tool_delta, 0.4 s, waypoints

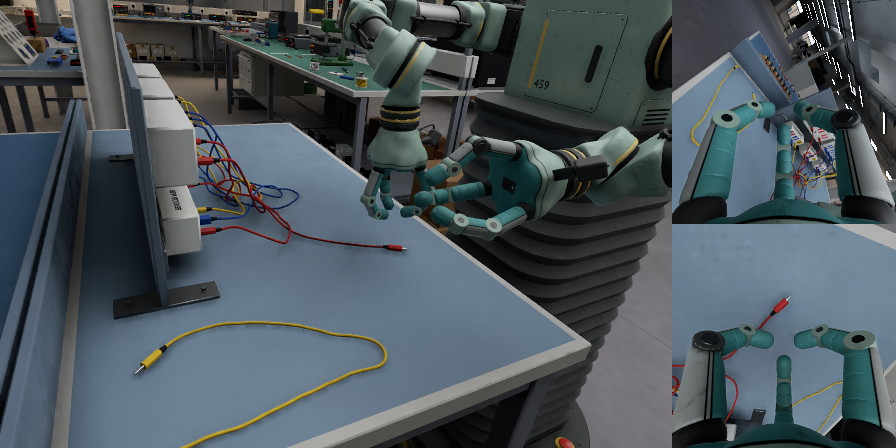R 119 304 644, 7 100 0, 19 -1 -98, 26, tips 0 -21 133, 18 10 133, -19 11 133. L 121 172 417, -95 11 -31, -10 -99 -4, 26, tips 0 21 147, 18 -10 146, -18 -10 147. Base. Camera 384, 4 46 89, 100 -8 0

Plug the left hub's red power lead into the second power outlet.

R498499530500499499500t500500500i500500500m500499500 L505502498500499500501t500500500i500500500m500500500 B500500500
